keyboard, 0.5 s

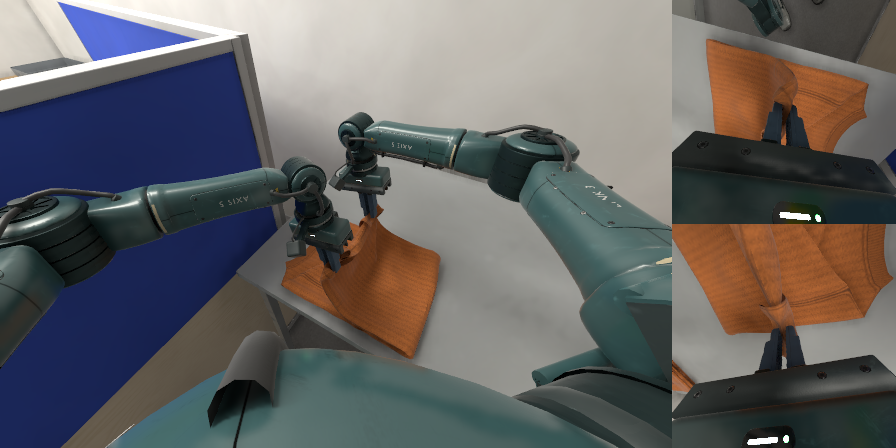R 88 435 464, 22 97 -13, -83 25 50, 8. L -8 437 303, 22 97 -12, -84 25 49, 8. Base. Head -15 46. Camera 563, 0 72 70, 100 0 0

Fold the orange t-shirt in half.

R> a16 f29 w10 k1 l1 x2 L> a17 f29 w10 k1 l1 x1
